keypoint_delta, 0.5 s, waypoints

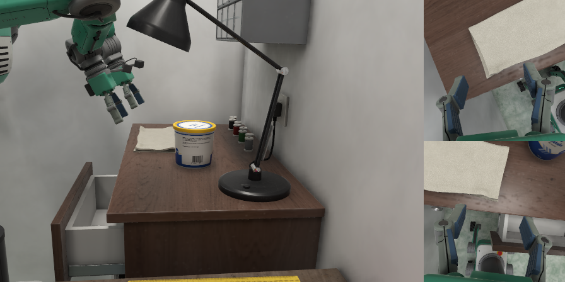R -256 231 1089, 46 89 2, 6 0 -100, 78. L -253 231 1327, 48 88 -4, -8 0 -100, 80. Camera 1186, 1 26 97, 100 -4 0

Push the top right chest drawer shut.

R490483492478508506484509498 L500481503484507496485508505
